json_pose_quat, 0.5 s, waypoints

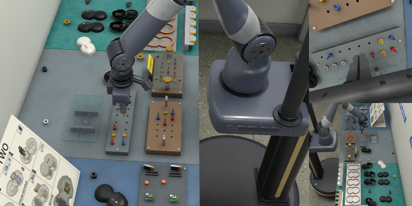R 451 131 892, 1 0 -100, 2 100 0, 2. Base. Camera 313 1020 1902, 3 -67 -74, -100 -5 0
{"arm": {"position": [0.451, 0.131, 0.892], "rotation": [0.005, 0.010, 1.000, 0.001], "gripper": 0.002}, "base": [0.000, 0.000, 0.000]}

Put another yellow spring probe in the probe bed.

{"arm": {"position": [0.355, 0.137, 0.890], "rotation": [0.004, 0.011, 1.000, 0.002], "gripper": 0.000}}
